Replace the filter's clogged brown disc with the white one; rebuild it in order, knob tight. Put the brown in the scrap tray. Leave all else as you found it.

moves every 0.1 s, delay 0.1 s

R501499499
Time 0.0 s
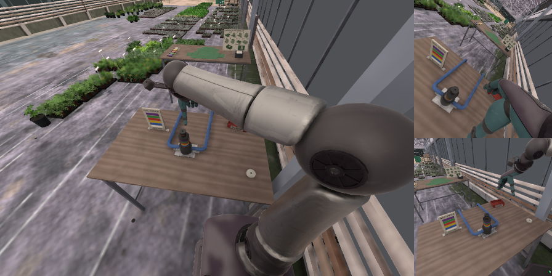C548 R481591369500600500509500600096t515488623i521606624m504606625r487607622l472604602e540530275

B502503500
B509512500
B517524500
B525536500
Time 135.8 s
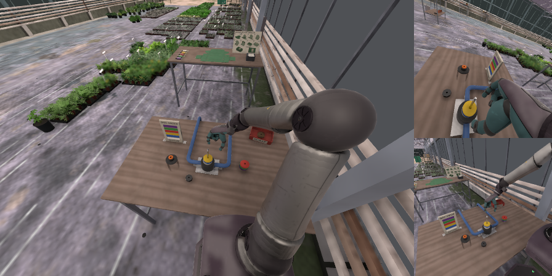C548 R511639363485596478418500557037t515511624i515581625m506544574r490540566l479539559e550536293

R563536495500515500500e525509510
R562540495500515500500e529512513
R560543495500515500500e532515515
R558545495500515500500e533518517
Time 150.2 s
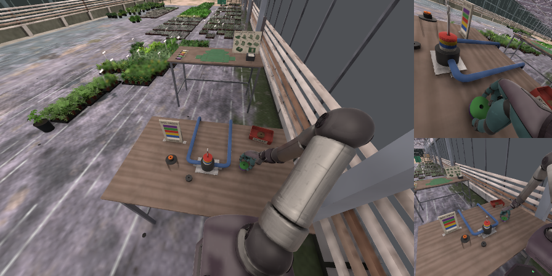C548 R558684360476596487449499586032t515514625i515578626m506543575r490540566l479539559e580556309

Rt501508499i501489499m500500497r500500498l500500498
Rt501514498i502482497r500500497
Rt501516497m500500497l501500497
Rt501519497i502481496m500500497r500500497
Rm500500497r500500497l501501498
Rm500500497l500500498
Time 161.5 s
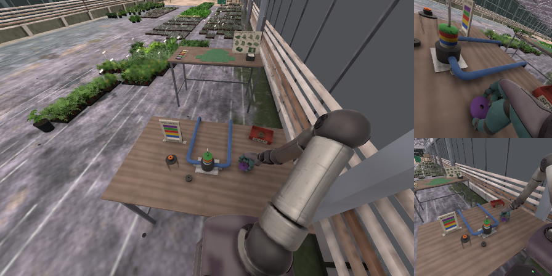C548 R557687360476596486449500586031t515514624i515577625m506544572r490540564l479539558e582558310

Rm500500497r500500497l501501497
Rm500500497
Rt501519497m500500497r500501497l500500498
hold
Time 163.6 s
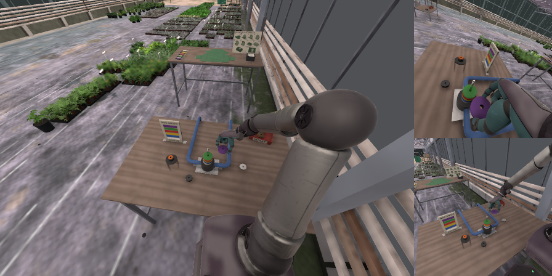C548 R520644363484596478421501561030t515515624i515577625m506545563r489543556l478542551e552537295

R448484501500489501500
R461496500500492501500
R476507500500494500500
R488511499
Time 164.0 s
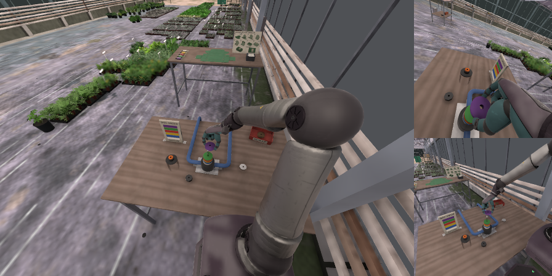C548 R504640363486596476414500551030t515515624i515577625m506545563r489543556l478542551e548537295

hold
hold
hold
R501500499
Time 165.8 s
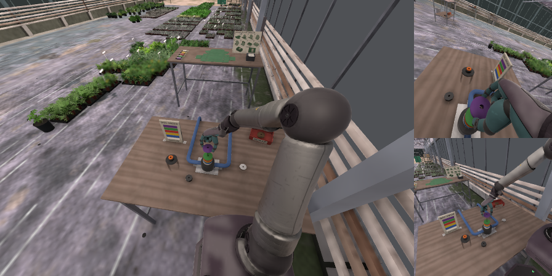C548 R502645363487596476413500549030t515515624i515577625m506545563r489543556l478542551e548539299

R501528499
R501533499
R501532499e509515521
R501526498
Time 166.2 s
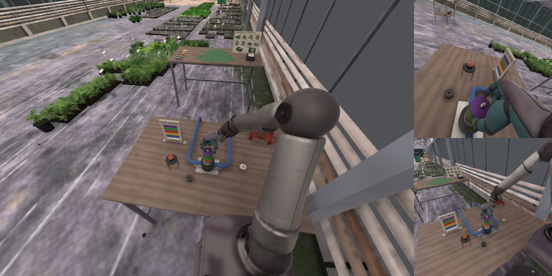C548 R502654363487596476413500549030t515515624i515577625m506545563r489543556l478542551e549542304

R501518498
R501510498
hold
hold
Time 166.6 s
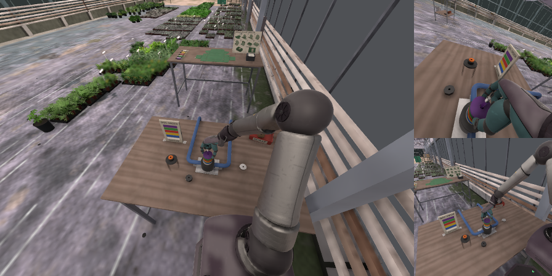C548 R502660363487596476413500549030t515515624i515577625m506545563r489543556l478542551e551545308

hold
hold
R500499499500499501500t501509499i501491499
Rt500499500i500499500
Rt500498500i500502500
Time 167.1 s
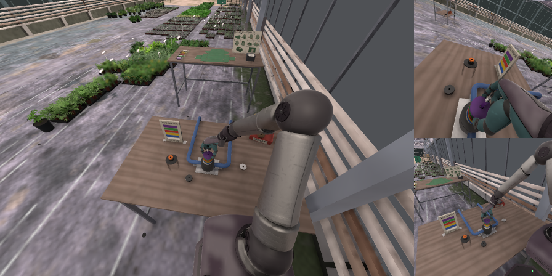C548 R502660363487596476413500549031t515515624i515577625m506545563r489543556l478542551e551545309

R501499499500501500500t500496500i500504500
Rt500491500i500511500m500499503r500499502l500499501
R501497499m500500506r501497503l501498505
R501490499t500496500i500506500m500500506r500498506l500499504
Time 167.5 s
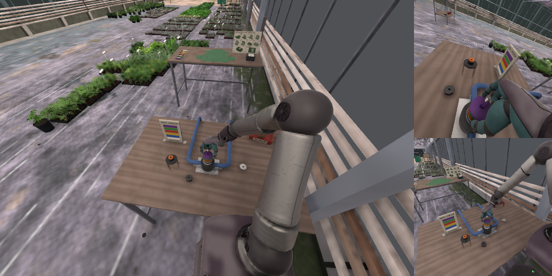C548 R502660363486596476413500549041t515508625i515585626m506544564r490542557l478541551e551545309

R501481499m500500506r500499504l501498504
R501468499m500500505l501499504
R501457499m500499504r500500502l501499504
R502452499500501500500m500500503r500500502l500501503
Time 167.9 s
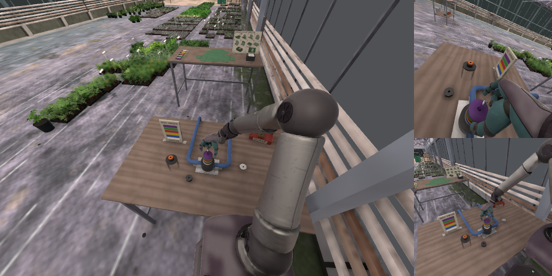C548 R502653363486596476413500550045t515506624i515588626m506544572r490540562l479539557e550543305

R506453498500503500500t500504500i500496500r500500504l500500502
R516464498500505500500m500500501
R528477498500506500500t500504500i500496500
R543495497500508500500t500504500i500496500
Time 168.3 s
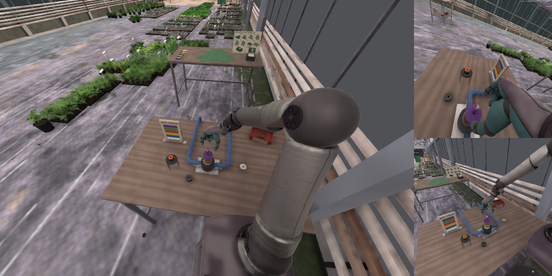C548 R505640363486596477415500552040t515509624i515585626m506544574r490540565l478539559e548537296

R554510497500510500500t500501500i500499500e516499494
R559523496500512500500t500507500i501493500m500500498r500500499l501500499e521503501
R561531496500513500500t500502500i500497500m500500499r501500500l501500500
R560537496500513500500t500509499i500490499m500500498r500500498l501500499
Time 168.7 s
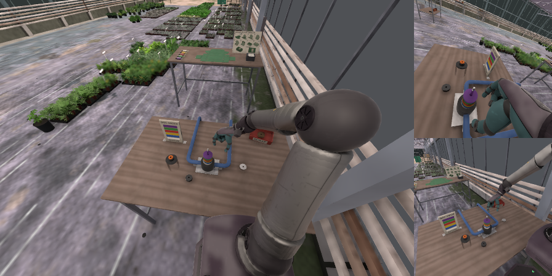C548 R521643363483596478421500562033t515513624i516580626m506544573r490540565l479539559e551536293

R558540496500513500500t500498500i500502500m500500501r500500501l500500501
R556545496500513500500i500503500
R553547496500513500500
R550550496500513499500
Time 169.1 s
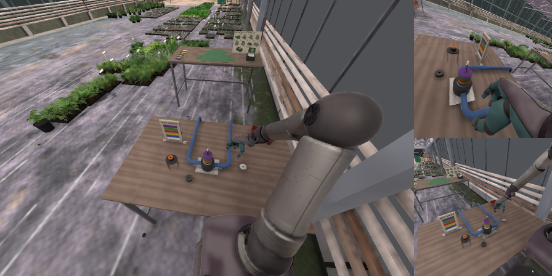C548 R539656362480596481431500572033t515514624i515580626m506544574r490540566l479539560e559540297

R546552496500513499500e538527521
R540554496500513499500
R534552497500512500500
R523544497500509500500
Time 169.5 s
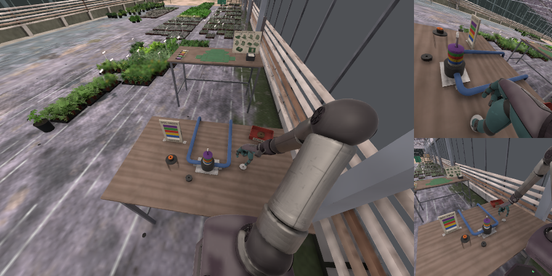C548 R553673361477596484442500582034t515513624i515580625m506544574r490540566l479539560e570548304

R513534498501507500500
R506521498
hold
R501503499500501499500
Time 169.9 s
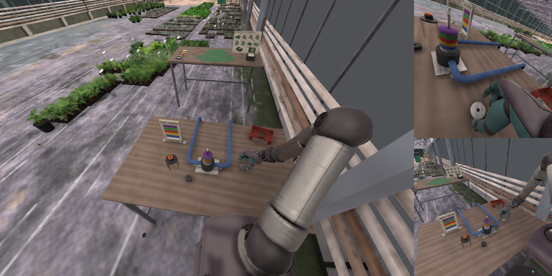C548 R558684361476596486448500586034t515513624i515580625m506544574r490540566l479539560e579555309

hold
hold
hold
hold
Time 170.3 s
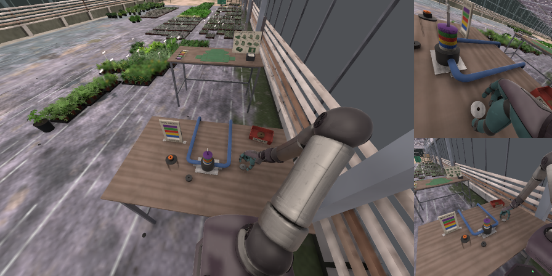C548 R558684361477596486449500586034t515513624i515580625m506544574r490540566l479539560e579556309

hold
hold
R499499499
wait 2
R499505499
R499510499
R499514499
R500515499
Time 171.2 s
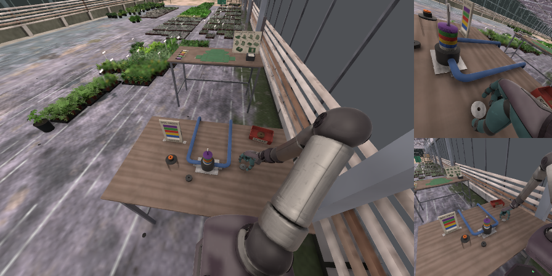C548 R557685361477596486449500586034t515513624i515580625m506544574r490540566l479539560e580557310

R500511499
hold
hold
Rt500507500i500494500
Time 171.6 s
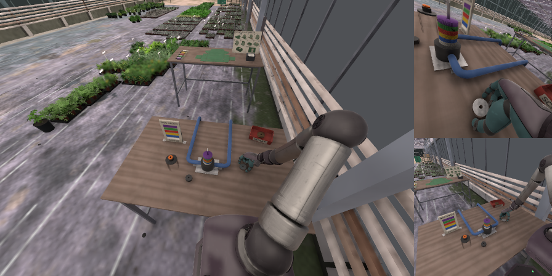C548 R557689361477596486449500586034t515512624i515580625m506544574r490540566l479539560e582560311

Rt500513500i500488500
Ri500488500
Rt499512500i500494500
Rt499501499l500500499
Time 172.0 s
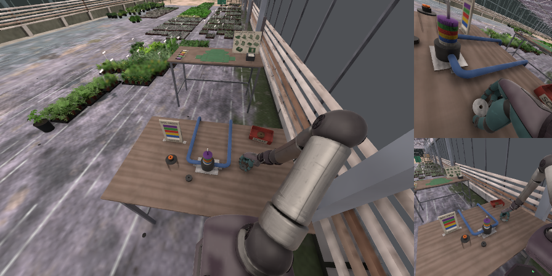C548 R557689361477596486449500586022t516520625i515572626m506544574r490540566l479539560e582560311

Rt500505498i501493498m500500498r500500498l500500498
Rt500509497i501488497m500500497r500500497l501500497
Rt500510498m500500497
Rt500512498i501489498m500500497r500500497l501501497
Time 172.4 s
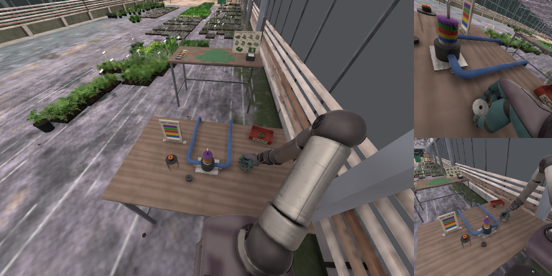C548 R557689361477596486449500586021t516521624i515570625m506544572r490540564l479539558e582560311

Rm500500497r500500497
Rm500500497l501500498
Rm500500497r500500497l500500498
hold
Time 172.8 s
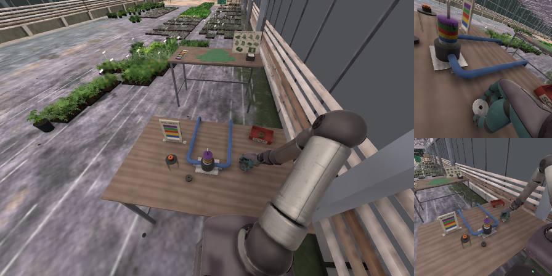C548 R557689361477596486449500586021t515521624i515570625m506544568r490540561l479539555e582560311

Rt501511498m500500497r500501497l500500498
hold
R500495499m500500497r500501498l500501498
R499487499500499500500e497492494
R497474500500497500500t501510499i501491498m500501498r499501499
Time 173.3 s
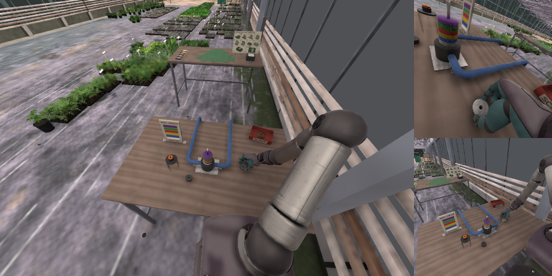C548 R557689361477596486449500586021t515521624i515570625m506544564r490541557l479540552e582560311

R492458500500494500500t500506499i500494499l500501499
R484446500500490500500t500505499i500495499m500501501r499501500l500501500
R473440501500488500500t501507499i501494499m500500502l500500501
R463440501500487500500t501508499i502492499m500500501
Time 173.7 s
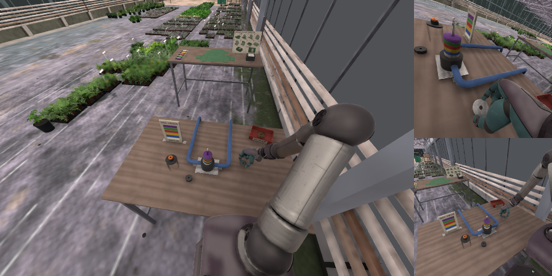C548 R554676361478596484443500582022t515520624i515570625m506545564r490542557l478541551e576552307

R455442501500486500500t501510498i502491498r500501500l501500500
R450447501500486501500t501510498i501490497m500500499r500501499e466476478
R445451501500486501500t501511498i501489497l500501499e470481480
R442455501500486501500m500500499e473485483
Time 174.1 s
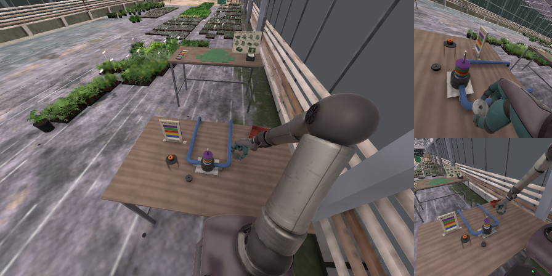C548 R541658362480596481431500573021t516521624i515570625m506545564r490543557l479541552e562542300

R438459501499486500500e473488486
R436463502500486500500e475491490
R434467502500486500500e478494495
R437474502500487500500
